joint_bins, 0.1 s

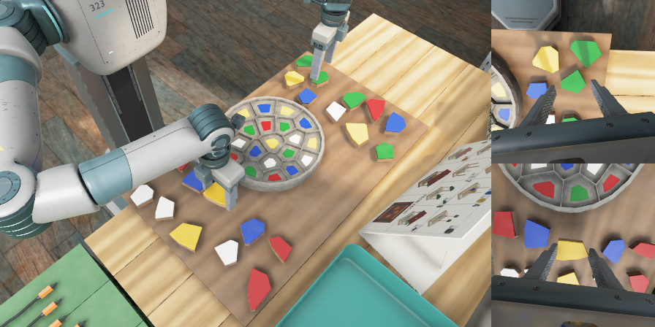R joints 89 31 -88 106 -91 92 -17, 577 -111 80, 0 0 -100, 100 3 0, 67. L joints 87 73 -87 122 89 -91 60, 477 405 75, 0 0 -100, -18 98 0, 76. Torso joints 673. Base. Camera 917 -364 879, -38 38 -84, 71 70 0

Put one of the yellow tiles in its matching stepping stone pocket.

129 117 129 120 129 129 101 114 128 128 128 128 128 128 127 151 128 128 128 128
